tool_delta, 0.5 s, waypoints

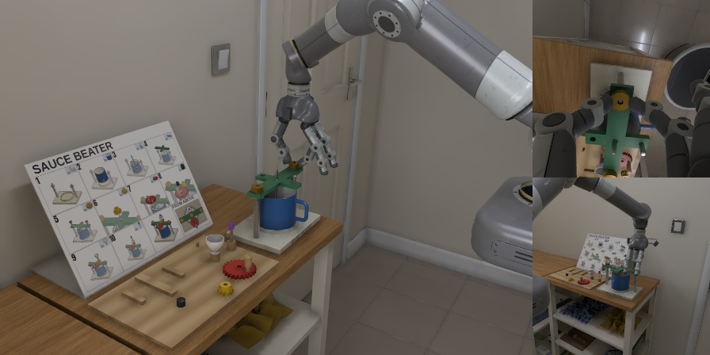R 90 495 1356, 0 100 1, 89 1 -45, 20, tips 0 -24 175, 30 100 175, 0 20 177, -30 95 176. Camera 669, 1 38 93, 100 -3 0

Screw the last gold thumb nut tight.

R500501502500500538502t500499500i500500500m500502501r500500500
